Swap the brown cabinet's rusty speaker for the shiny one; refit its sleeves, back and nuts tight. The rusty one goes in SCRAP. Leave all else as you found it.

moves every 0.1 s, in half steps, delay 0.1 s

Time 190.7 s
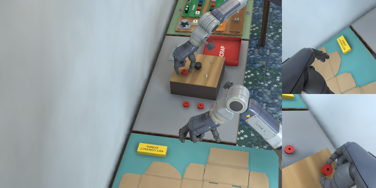C543 R522801605500600500401500485020t515523624i515572625m507543574r490540566l479539559e601742667 L528784494500600500599500483096t515512623i523394624m506394625r490460566l479461560e603787464

R500498500500600500500e448494431
R502500500500606500500
R502500500500608500500e447508407
R502500500500610500500
R504500499500598500500t500504500i500495500e465512406
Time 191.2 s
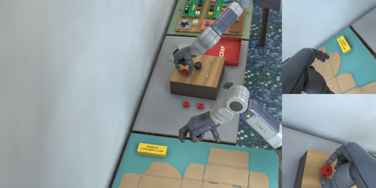C543 R522801605500600500431500572020t515523624i515572625m507543574r490540566l479539559e588742648 L528784494500600500599500483096t515512623i523394624m506394625r490460566l479461560e603787464

R506500499500574498500
R504500501500538498500t500504500i500495500
R504500501500496498500t500503500i500495500
R504500501500454500500t500503500i499500500
R502500502500418500500t500501500i500498499e523486576
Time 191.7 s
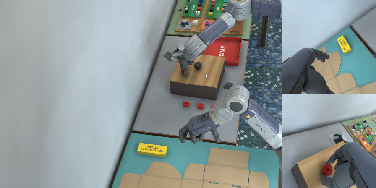C543 R522800604500600500475500597013t515527624i515567626m507543574r490540566l479539559e583744634 L528784493500600500599500483096t515512623i523394624m506394625r490460566l479461560e603787464

R502500502500398500500t500504499i501493498
R504498501500394500500t499509498i502487497m500500497r500500497l501501498e546490595
R505498503500392500500t499513496i502485496
R505500503500390500500m500500497r500500497l501501497e554502583
R505500503500400500500t498513496i502486496m500500497r500500497e549496564 Le498500498
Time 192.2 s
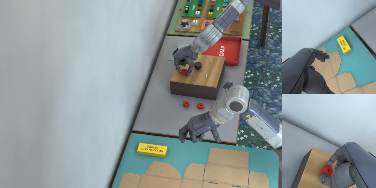C543 R522801604500600501408500538011t517529624i515565625m507544572r490540564l479539557e593741658 L528784494500600500599500483096t515512623i523394624m506394625r490460566l479461560e603787464

R503498504498414500500m500500497r500500497l500500498
R501498504498422500500t498512497m500500497r500500497l500500498e527514531
R501498504498426500500m500500497r500500497l500500498
R501498504500428500500
R501498504500428500500m500500497r500501498l500501498
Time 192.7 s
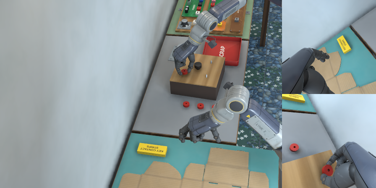C543 R522801604500600501410500457010t516529624i515565625m507544567r490540559l479540554e603744669 L528784494500600500599500483096t515512623i523394624m506394625r490460566l479461560e603787463

R499498504498424500500
R499498504498420500500
R499500504500416500500m499501498r499501499l500501499
R499500504500412498500
R499500504500408498500t498512497i502487497m500501499
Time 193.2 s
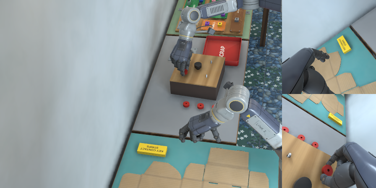C543 R522801604499600501463501407011t517528624i515565625m507544564r490541557l478541552e598754663 L529784494500600500599500483096t515512623i523394624m506394625r490460566l479461560e603787463

R498500502500418500500t499505499i501494499
R500500500500436500500t500499500i500500499m500499501r501500501l500499500
R500500500498472500500t499498500i500501500m500499501
R502498500498510500500t498497500i500502500e504498512
R502500502500546498500t498497500i500504500
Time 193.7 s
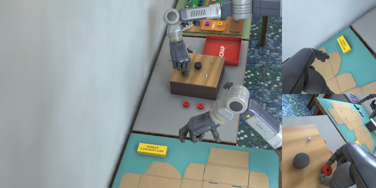C543 R522801604499600500524500403014t519526624i515566625m506544563r491541557l478541551e587751644 L528784493500600500599500483096t515512623i523394624m506394625r490460566l479461560e603787463

R505500503500572498500t499497500
R504498501500584500500t499498500m500500502r500499501l501500501e556514583
R504496499500588502500t499498500i500501500m500499506r499499504l501499503
R504496497498590502500t498499500i500501500m500499507l500499503
R504498497498584500500m500500506l500499505e532476540
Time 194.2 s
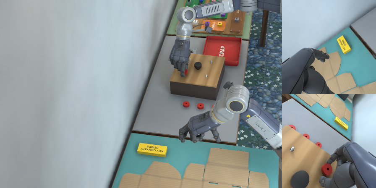C543 R522801605500600501460501408019t517523624i515570625m507543566r491540559l479540553e599754663 L528784494500600500599500483096t515512623i523394624m506394625r490460566l479461560e603787463

R502498498498578500500m500501504r500500502
R502498500498576500500m500500502r500500502l501500504
R502498500498576500500m500500502r500500502l500500502e498472500
R502498500500576500500r500500502l500500502
R502498498500576500500r500500502
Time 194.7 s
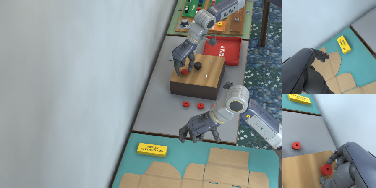C543 R522801605500600500408500462020t515522624i515571625m507543573r490540564l479539559e603745669 L528784494500600500599500483096t515512623i523394624m506394625r490460566l479461560e603787463

R502498500498584500500r500500502e462484459
R502500500500594500500
R500498500500602500500e445492425
R500498500500608500500
R502500500500610500500e448506402
